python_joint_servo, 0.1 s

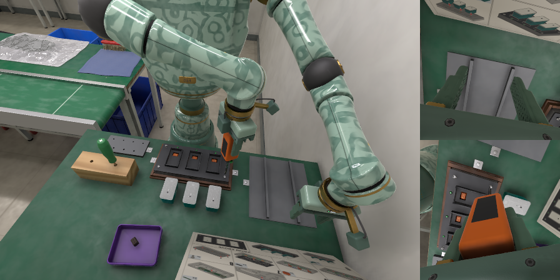R joints 90 -17 -109 66 -110 85 -54, 395 146 214, 2 0 -100, 92 39 2, 42. L joints 56 28 -42 50 83 -108 36, 563 348 140, -1 0 -100, -14 -99 0, 60. Torso joints 450. Base. Camera 736 70 636, -64 3 -76, -2 100 5
right.servo_j([1.578, -0.302, -1.911, 1.150, -1.923, 1.487, -0.949])
right.gripper.move(0.042)
left.servo_j([0.975, 0.490, -0.736, 0.880, 1.452, -1.890, 0.623])
left.gripper.move(0.060)
torso.move(0.450)
base.move(0.000, 0.000, 0.000)

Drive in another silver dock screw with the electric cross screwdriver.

right.servo_j([1.613, -0.294, -1.892, 1.255, -1.932, 1.503, -0.845])
right.gripper.move(0.032)
left.servo_j([0.973, 0.491, -0.736, 0.882, 1.452, -1.891, 0.624])
